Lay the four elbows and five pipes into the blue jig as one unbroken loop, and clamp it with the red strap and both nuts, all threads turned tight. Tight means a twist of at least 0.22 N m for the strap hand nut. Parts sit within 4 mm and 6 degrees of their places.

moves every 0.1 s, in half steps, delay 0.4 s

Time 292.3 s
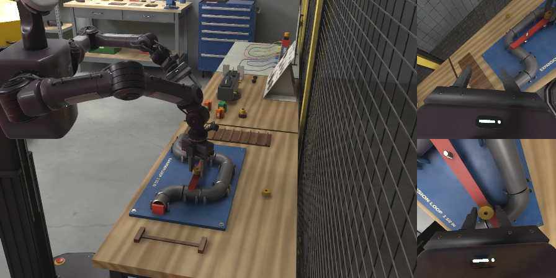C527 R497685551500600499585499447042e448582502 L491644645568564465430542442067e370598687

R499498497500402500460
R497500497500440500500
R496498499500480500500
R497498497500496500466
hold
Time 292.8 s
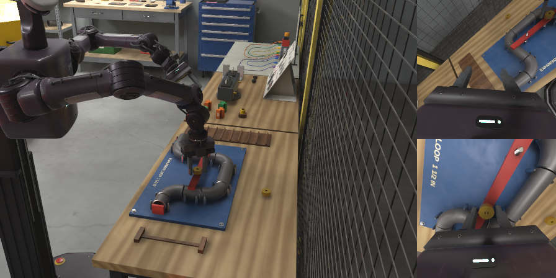C527 R497685551501600500591499542042e448582501 L491643645568564465430542442067e370598687

hold
hold
R497498497500546500500
R497498497500590500500
R497498497502604501500
R497498497502604501500
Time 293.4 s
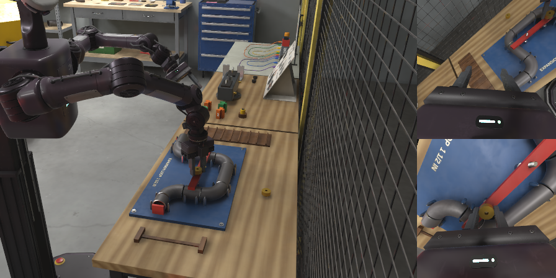C527 R497685551501600500582499558033e448581502 L491644645568564465430542442067e370598687

R497498497500604500500
R499498497500606500500
R499498497500606500500
R499498497500604500500e502520501
R500498496500606500500e501512503
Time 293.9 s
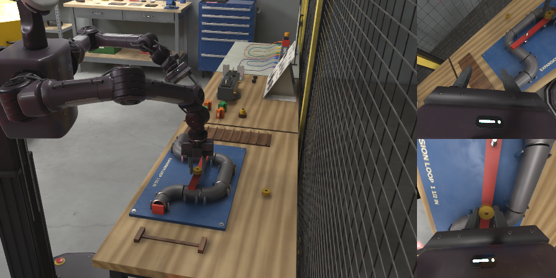C527 R497685551500600500598500479032e449588499 L491643645568564465430542442067e370598687

R500498496500606500500e500502511
R500498496500606500500e499494513
R500498496500604500500
R500498494500604500500e500504504
R500498494500606500500e500502504
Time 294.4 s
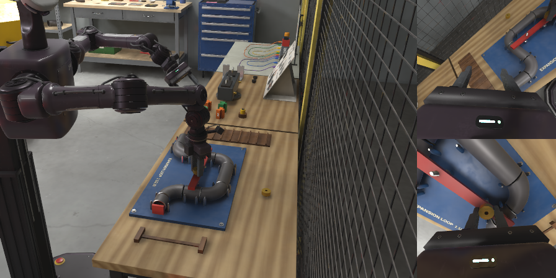C527 R496685551500600499544499410032e450592498 L491644645568564465430542442067e370598687

R500498494498606499500e500500504
R500498494498606499500e500502511
R498498493498606499500e500502506
R499498491498604499500e500500506
R499498491498604499500e500502511
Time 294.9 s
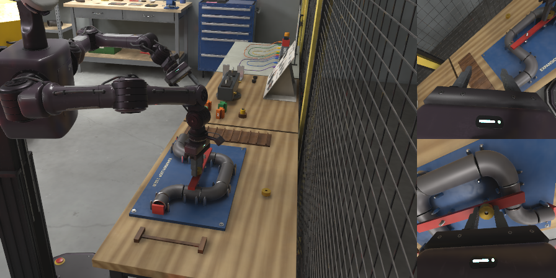C527 R496685551499600500448500415032e450592498 L491643645568564465430542442067e370598687

R499498491497606501500e501502509
R497498492499606502500e500504511
R497498492499604502500e500502511
R497498492499604502500e500500511
R497498492499606502500e500504506
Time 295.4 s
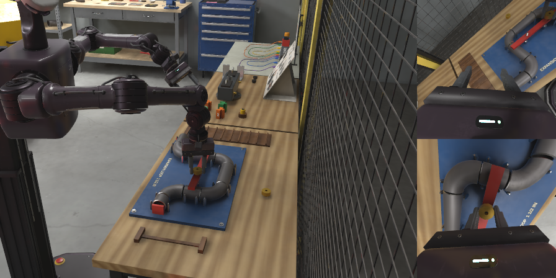C527 R497685551500600501400500497032e450592497 L491643645568564465430542442067e370598687

R497498492499608502500e500502506
R497498497500486500500e501502509
hold
hold
hold
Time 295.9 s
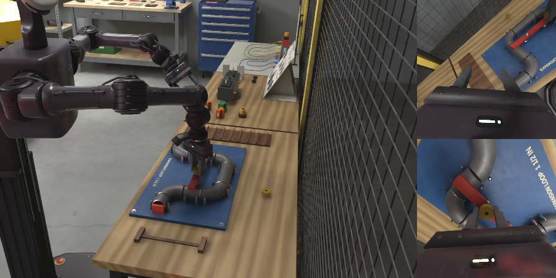C527 R497685551500600501442499582032e450592497 L491644645568564465430542442067e370598687

hold
R499498497500520500500
R499498497500542500500e500502504
R499498497501554498500e500498506
R499498497500556500500
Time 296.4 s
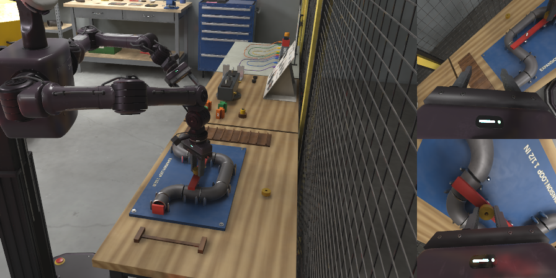C527 R497685551500600500438500579032e450592497 L491644645568564465430542442067e370598687

R499498497502556501500
R497500497502552501500
R496500499500532500500
hold
hold
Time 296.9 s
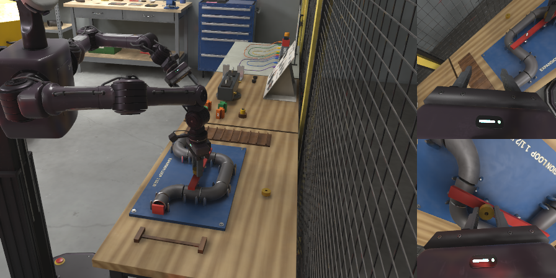C527 R497685551501600500468500595034e450593497 L491643645568564465430542442067e370598687

R496498499502502501515
hold
hold
L497498497
hold
hold
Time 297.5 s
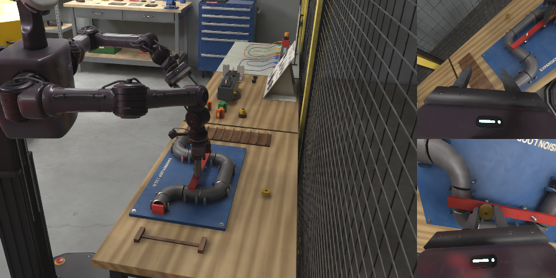C527 R497685551501600500492500600032e450595497 L491644645568564465430542442067e370598687

hold
hold
R497498497500460500500e499488513
R497498497500420500500
R498498499501404498500
R498498499501404498500
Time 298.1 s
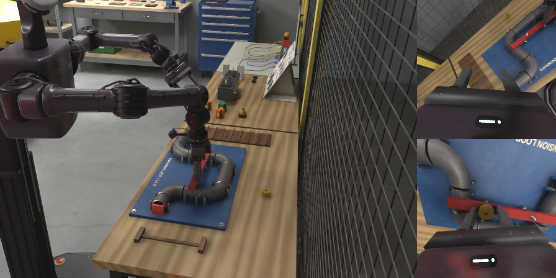C527 R497685551500600501492499600047e450595497 L491644645568564465430542442067e370598687

R499498497500404500500e497476518
R497498497500404500500
R497498497500404500500
R496498499500404500500
R498498499501404498500e495476519
